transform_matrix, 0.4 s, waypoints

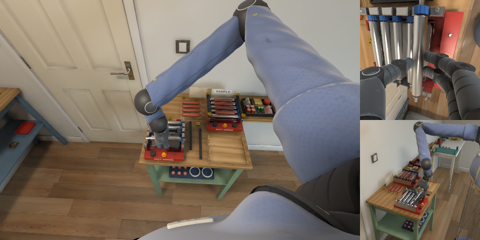R 596 -106 129, 28 -12 -95, -88 36 -30, 16, tips 0 -23 176, 15 15 178, -15 15 178. Base. Head -19 51. Camera 130 -29 868, 59 -20 -78, -33 -94 0
matrix: -0.377 -0.883 0.280 0.596 -0.926 0.358 -0.121 -0.106 0.007 -0.305 -0.952 0.129; gripper: 0.016; thumb: 0.000 -0.023 0.176; index: 0.015 0.015 0.178; middle: -0.015 0.015 0.178
base: 0.000 0.000 0.000
head: -0.333 0.887

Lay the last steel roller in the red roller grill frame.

matrix: -0.376 -0.883 0.281 0.598 -0.926 0.358 -0.116 -0.100 0.002 -0.304 -0.953 0.114; gripper: 0.001; thumb: 0.000 0.000 0.166; index: 0.015 -0.001 0.170; middle: -0.015 -0.002 0.170
